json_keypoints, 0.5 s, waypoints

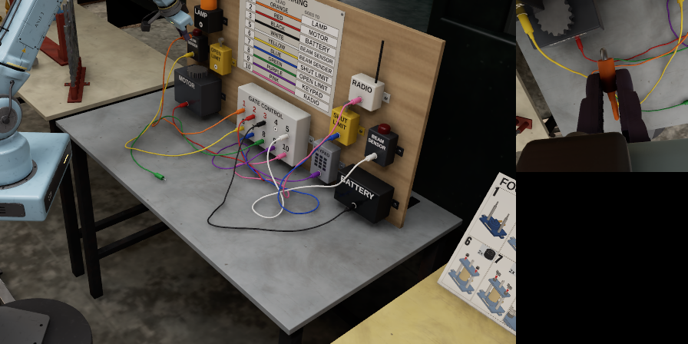R 496 462 329, 36 23 -90, 54 -84 0, 12. Base. Camera 623 -1336 1004, 6 84 -55, 100 -4 5
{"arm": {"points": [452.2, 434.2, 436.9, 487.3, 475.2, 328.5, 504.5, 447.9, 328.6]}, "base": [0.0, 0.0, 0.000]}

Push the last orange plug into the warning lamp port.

{"arm": {"points": [485.3, 475.4, 465.1, 519.8, 515.4, 356.9, 532.3, 499.4, 356.9]}}
